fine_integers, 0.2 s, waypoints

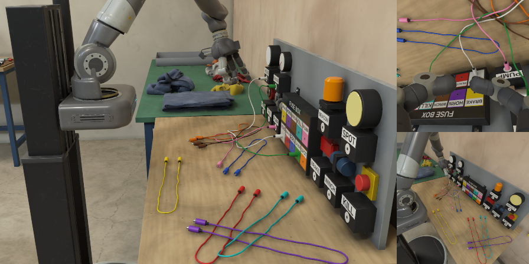R 522 274 247, 22 -27 -94, 46 88 -14, 16, tips 0 -21 157, 30 125 157, 0 19 160, -30 125 157. Base. Camera 294 -1254 573, 6 95 -32, 100 -7 -1
52212,27420,24650,6509,27678,-3114,1606,0,-2051,15746,3034,12506,15670,0,1885,15970,-3034,12486,15682,0,0,0

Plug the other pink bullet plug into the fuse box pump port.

50231,24191,23233,9958,26856,-3268,1633,0,-2039,15751,3034,12504,15683,0,1957,15999,-3034,12494,15675,-12,0,6
